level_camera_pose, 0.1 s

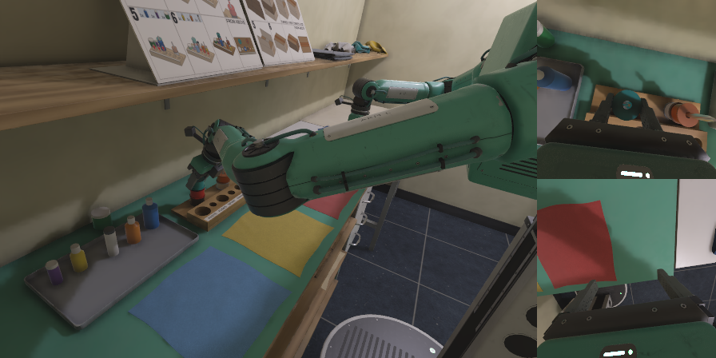R 369 384 1067, 0 100 0, 50 0 87, 110. L -178 457 782, -43 87 25, 50 0 86, 47. Base. Camera 546, 5 48 88, 99 -10 0
R592596517500600500550500587110 L456614445457587525550500586047 B500500500

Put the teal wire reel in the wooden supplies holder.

L456615445457586525550500586037
